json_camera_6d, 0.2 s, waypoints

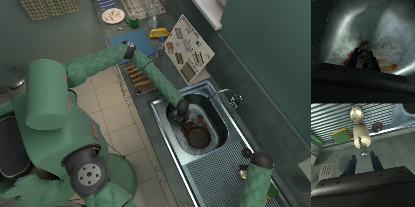R 527 294 1040, 46 25 85, -38 -81 45, 41. L 190 136 1512, 11 58 81, 70 -62 35, 27. Base. Camera 2140, 0 -49 -87
{"right": {"position": [0.527, 0.294, 1.040], "rotation": [-0.800, 0.534, 0.274, -0.385, -0.806, 0.450], "gripper": 0.041}, "left": {"position": [0.190, 0.136, 1.512], "rotation": [-0.701, -0.529, 0.478, 0.704, -0.617, 0.351], "gripper": 0.027}, "base": [0.000, 0.000, 0.000]}

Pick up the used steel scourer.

{"right": {"position": [0.488, 0.314, 1.040], "rotation": [-0.800, 0.535, 0.272, -0.386, -0.806, 0.449], "gripper": 0.057}, "left": {"position": [0.190, 0.136, 1.510], "rotation": [-0.699, -0.531, 0.479, 0.707, -0.614, 0.351], "gripper": 0.000}, "base": [0.000, 0.000, 0.000]}
